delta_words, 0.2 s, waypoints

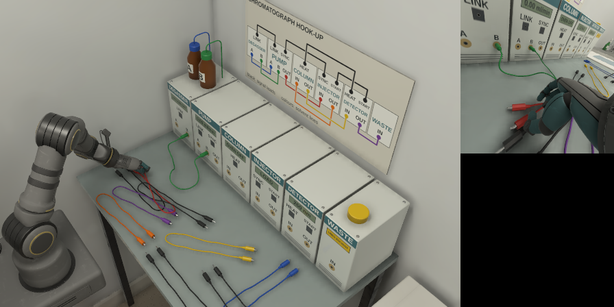R -323 1139 1142, 15 88 44, 95 0 -32, 14, tips 14 20 90, 14 58 91, 5 36 62. Base. Camera 1163, -1 68 73, 100 1 0

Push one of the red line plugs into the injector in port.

R left 1 down 7 ccw 1 close 1t500500500i500500500m500500500 B500500500
